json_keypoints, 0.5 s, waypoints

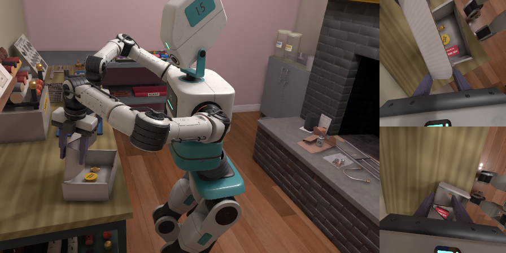R 469 -58 995, 17 8 -98, -98 -6 -18, 56. L 505 157 995, 14 -13 -98, -91 38 -18, 56. Base. Camera 378 1107 1559, -25 -87 -43, -97 24 7
{"right": {"points": [448.1, -66.8, 1112.5, 505.8, -55.5, 1001.2, 431.4, -60.0, 988.0]}, "left": {"points": [488.5, 172.1, 1112.7, 471.2, 171.4, 988.1, 539.8, 142.2, 1001.7]}, "base": [0.0, 0.0, 0.000]}

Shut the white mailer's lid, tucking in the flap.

{"right": {"points": [392.2, -57.9, 1060.4, 473.4, -50.3, 964.7, 403.9, -55.5, 935.2]}, "left": {"points": [433.2, 181.8, 1059.6, 443.8, 175.9, 934.3, 507.5, 147.5, 964.0]}, "base": [0.0, -0.2, -0.001]}
